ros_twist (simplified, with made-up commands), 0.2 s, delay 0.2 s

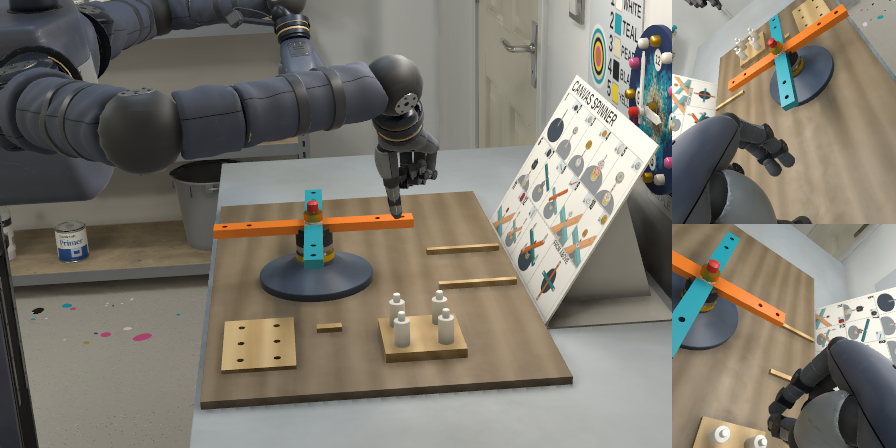R 552 -273 1054, 0 1 -100, 25 97 1, 0, tips 14 41 124, 18 52 126, 7 44 68, -10 41 61, -21 40 55. L 431 271 1040, 0 1 -100, -19 98 1, 44, tips 15 -17 125, 23 -76 125, 6 -76 125, -10 -40 66, -22 -39 60. Base. Camera 409 -1687 1569, 4 93 -35, 100 -6 -4

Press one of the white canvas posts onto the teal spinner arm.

right_twist: {linear: {x: 0.000, y: 0.002, z: -0.161}, angular: {x: 0.00, y: 0.00, z: 0.00}}
right_gripper: {position: 0.022}
right_thumb: {thumb_x: -0.002, thumb_y: -0.083, thumb_z: 0.001}
right_index: {index_x: -0.006, index_y: 0.081, index_z: 0.002}
right_middle: {middle_x: 0.000, middle_y: 0.000, middle_z: 0.018}
right_ring: {ring_x: 0.000, ring_y: 0.000, ring_z: 0.006}
right_little: {little_x: -0.001, little_y: -0.008, little_z: 0.013}
left_twist: {linear: {x: 0.000, y: 0.000, z: 0.000}, angular: {x: 0.00, y: 0.00, z: 0.00}}
left_gripper: {position: 0.045}
left_thumb: {thumb_x: 0.000, thumb_y: 0.000, thumb_z: 0.000}
left_index: {index_x: 0.000, index_y: 0.000, index_z: 0.000}
left_middle: {middle_x: 0.000, middle_y: 0.000, middle_z: 0.000}
left_ring: {ring_x: 0.000, ring_y: 0.000, ring_z: 0.000}
left_little: {little_x: 0.000, little_y: 0.000, little_z: 0.000}
cmd_vel: {linear: {x: 0.000, y: 0.000}, angular: {z: 0.00}}
